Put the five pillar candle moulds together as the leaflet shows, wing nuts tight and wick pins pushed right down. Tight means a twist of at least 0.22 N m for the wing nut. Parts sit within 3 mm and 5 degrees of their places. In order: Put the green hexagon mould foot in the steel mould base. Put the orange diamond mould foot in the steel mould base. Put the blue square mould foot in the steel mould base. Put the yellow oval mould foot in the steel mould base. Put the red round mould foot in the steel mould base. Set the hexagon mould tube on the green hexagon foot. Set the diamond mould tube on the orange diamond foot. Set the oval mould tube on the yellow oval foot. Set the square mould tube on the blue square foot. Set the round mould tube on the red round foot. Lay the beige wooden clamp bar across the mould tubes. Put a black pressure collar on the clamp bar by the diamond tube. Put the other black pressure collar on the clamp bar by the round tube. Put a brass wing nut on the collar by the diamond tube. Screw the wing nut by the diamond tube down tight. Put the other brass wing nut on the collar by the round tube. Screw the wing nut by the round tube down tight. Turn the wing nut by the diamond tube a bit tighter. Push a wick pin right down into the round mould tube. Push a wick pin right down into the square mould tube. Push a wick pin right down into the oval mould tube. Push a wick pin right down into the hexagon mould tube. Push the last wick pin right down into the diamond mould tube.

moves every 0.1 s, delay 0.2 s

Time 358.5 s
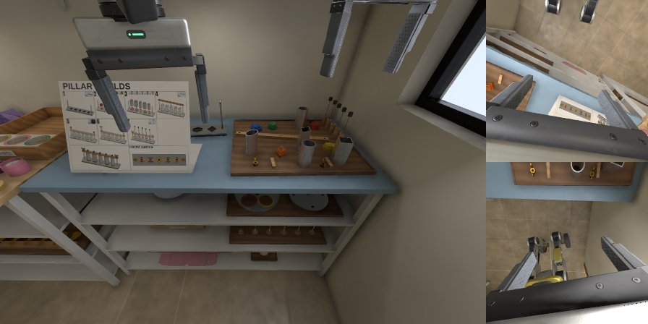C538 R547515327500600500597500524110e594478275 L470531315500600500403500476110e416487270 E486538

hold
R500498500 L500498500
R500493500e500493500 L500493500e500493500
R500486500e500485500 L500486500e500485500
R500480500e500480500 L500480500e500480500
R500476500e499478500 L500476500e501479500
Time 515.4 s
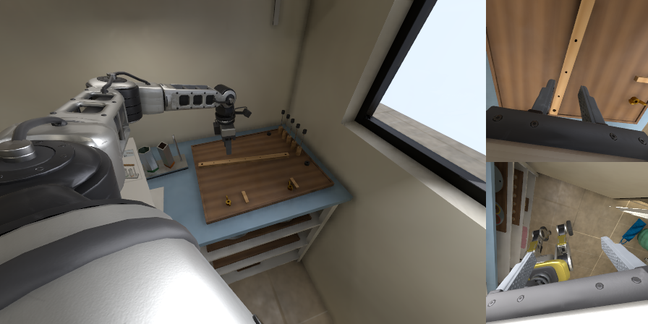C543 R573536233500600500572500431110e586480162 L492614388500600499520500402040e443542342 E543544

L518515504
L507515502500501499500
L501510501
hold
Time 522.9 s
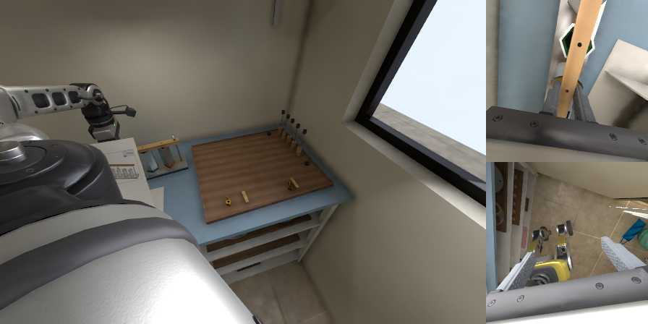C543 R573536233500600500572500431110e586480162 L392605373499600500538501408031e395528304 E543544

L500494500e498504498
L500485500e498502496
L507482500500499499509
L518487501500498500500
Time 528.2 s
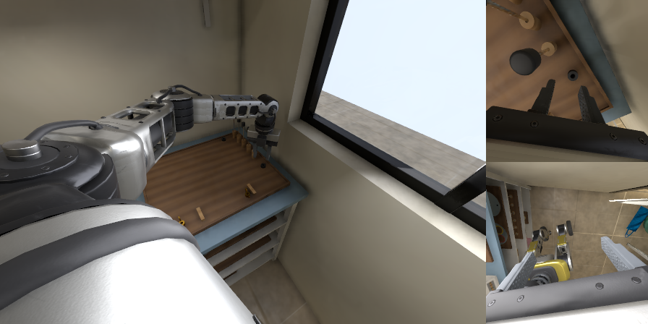C543 R573536233500600500572500431110e586480162 L523620382500600500596500471040e465548343 E543544

hold
hold
hold
L490498495500499500495e487494502
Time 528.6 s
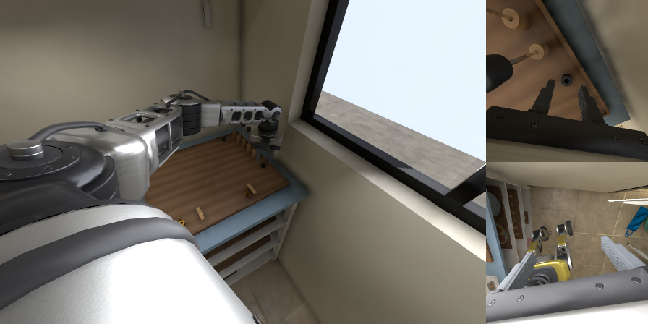C543 R573536233500600500572500431110e586480162 L523623382500600500596500471040e466550343 E543544

L481496487
L485494478
L495494472
L504496476
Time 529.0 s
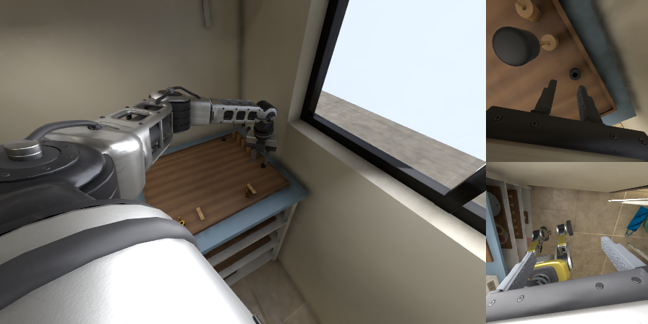C543 R573536233500600500572500431110e586480162 L518621377500600501596500472035e457547343 E543544

L508497484
L506498492499500500500
L502499497
hold
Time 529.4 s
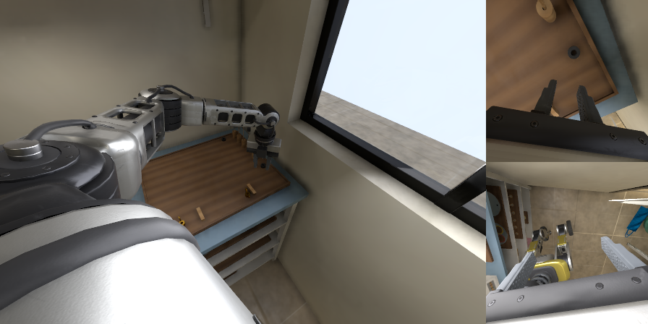C543 R573536233500600500572500431110e586480162 L520620369500600500596500472035e455546343 E543544

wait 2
B506500500
B514500500
B516500500
hold
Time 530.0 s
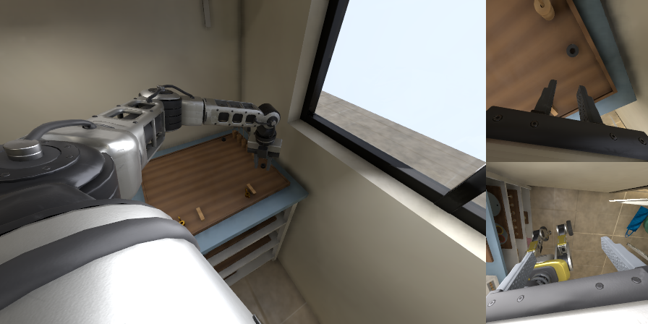C543 R573536233500600500572500431110e587480163 L520620369500600500596500472035e456547345 E543544

hold
hold
hold
hold
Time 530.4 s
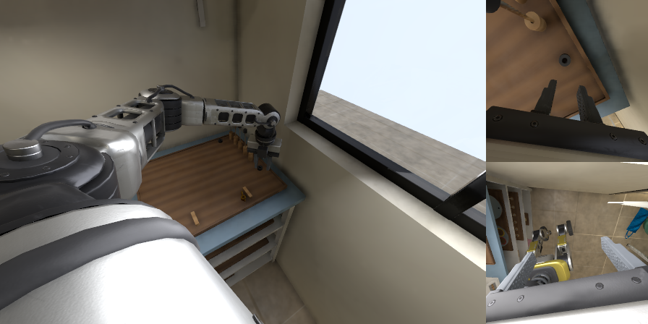C543 R573536233500600500572500431110e586480162 L520620369500600500596500472035e455547343 E543544

hold
hold
hold
hold
